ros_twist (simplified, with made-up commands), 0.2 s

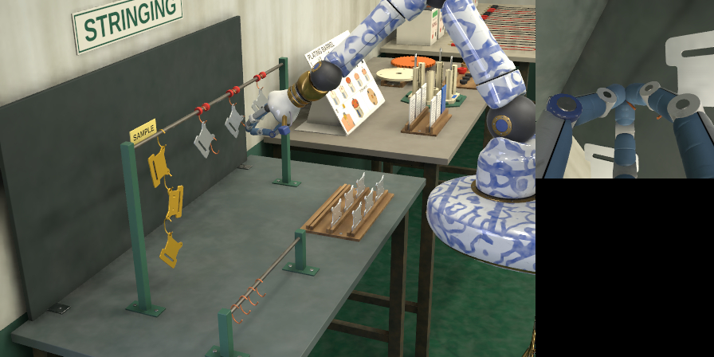R 684 57 251, 80 0 -60, 60 5 80, 0, tips 0 -7 147, 8 4 146, -7 4 147. Base. Camera -136 1674 855, 40 -83 -38, -91 -42 -4

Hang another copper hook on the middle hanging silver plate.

twist: {linear: {x: 0.000, y: 0.000, z: 0.000}, angular: {x: 0.00, y: 0.00, z: -0.03}}
gripper: {position: 0.000}
thumb: {thumb_x: 0.000, thumb_y: 0.000, thumb_z: 0.000}
index: {index_x: 0.000, index_y: 0.000, index_z: 0.000}
middle: {middle_x: 0.000, middle_y: 0.000, middle_z: 0.000}
cmd_vel: {linear: {x: 0.000, y: 0.000}, angular: {z: 0.00}}
